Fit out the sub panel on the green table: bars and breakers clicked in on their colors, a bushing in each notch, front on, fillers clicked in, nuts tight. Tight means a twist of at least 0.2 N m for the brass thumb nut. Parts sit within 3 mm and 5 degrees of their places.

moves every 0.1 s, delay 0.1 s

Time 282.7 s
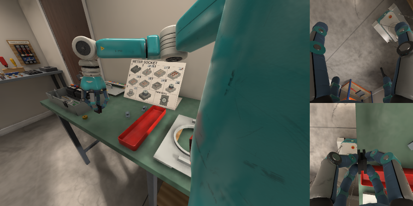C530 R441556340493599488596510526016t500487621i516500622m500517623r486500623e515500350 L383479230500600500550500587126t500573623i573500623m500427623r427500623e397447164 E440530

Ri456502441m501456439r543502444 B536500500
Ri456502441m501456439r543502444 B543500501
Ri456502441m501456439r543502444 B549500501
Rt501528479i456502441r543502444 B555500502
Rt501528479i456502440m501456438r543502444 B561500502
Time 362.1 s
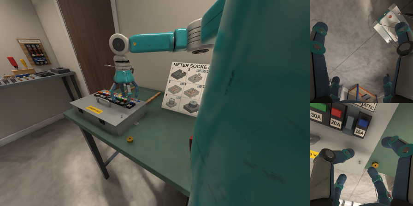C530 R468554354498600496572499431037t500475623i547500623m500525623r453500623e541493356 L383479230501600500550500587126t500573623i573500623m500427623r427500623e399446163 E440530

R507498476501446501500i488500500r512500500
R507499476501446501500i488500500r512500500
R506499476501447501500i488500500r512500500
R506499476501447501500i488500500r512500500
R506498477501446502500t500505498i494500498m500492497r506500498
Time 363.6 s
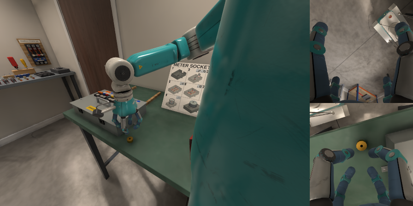C530 R476574324501600500500500600036t500475623i525500623m500524623r475500623e538500354 L383479230501600500550500587126t500573623i573500623m500427623r427500623e399446163 E440530

R501513499
R501503500
hold
hold
R499509499
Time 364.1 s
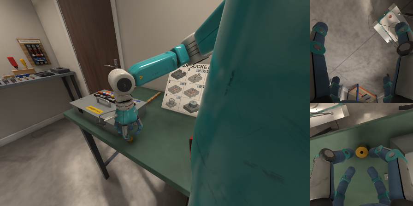C530 R476578324500600500500500600036t500475623i525500623m500525623r475500623e538502353 L383479230501600500550500587126t500573623i573500623m500427623r427500623e399446163 E440530

R498518498
R498521499
R499517500500500501500
R501509499
R501502499
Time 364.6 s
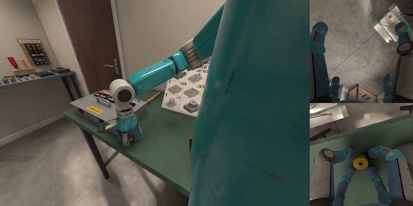C530 R475586324500600500500500600036t500475623i525500623m500525623r475500623e537507351 L383479230501600500550500587126t500573623i573500623m500427623r427500623e399446163 E440530

hold
hold
Rt500504500i496500500m500497500r504500500
Ri495500500m500496500r505500500
Rt500505500m500496500
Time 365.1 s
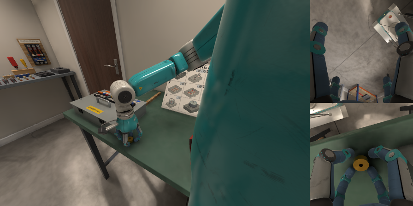C530 R475587324500600500500500600032t500477623i523500623m500523623r477500623e537507350 L383479230501600500550500587126t500573623i573500623m500427623r427500623e399446163 E440530

Rt500505500i495500500m500496500r505500500
Rt500504500i495500500m500496500r505500500
Rt500505500i495500500m500496500r505500500
Rt500505500i495500500m500495500r505500500
Rt500505500i499500500m500495500r501500500
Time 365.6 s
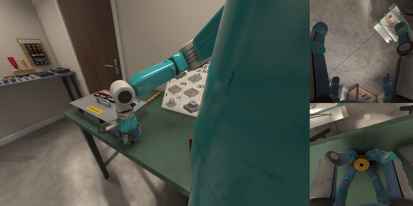C530 R475587324500600500500500600022t500483623i518500624m500518623r482500624e537507350 L383479230501600500550500587126t500573623i573500623m500427623r427500623e399447163 E440530

Rt500503498i494500497m500495497r506500497
Rt500508495i486500493m500487493r514500493
Rt500512493i480500489m500481489r520500489
Rt500513493i480500489r520500489
R501496500
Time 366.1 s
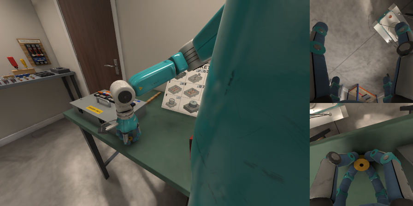C530 R475587324500600500500500600019t500484623i516500623m500517622r484500623e537507350 L383479230501600500550500587126t500573623i573500623m500427623r427500623e399446163 E440530

R501484500
R500470500
R500457500
R501448500
R500445502
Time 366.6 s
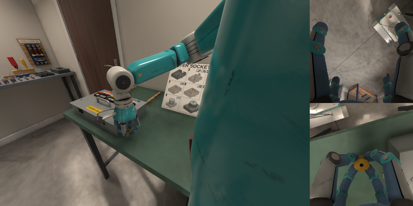C530 R475570324499600500500500600019t500485623i516500623m500517622r484500623e538499354 L383479230501600500550500587126t500573623i573500623m500427623r427500623e399446163 E440530

R497449506500496500500
R494462512500480500500
R491477517500463499500
R489489521500453500500
R487495523500449500500
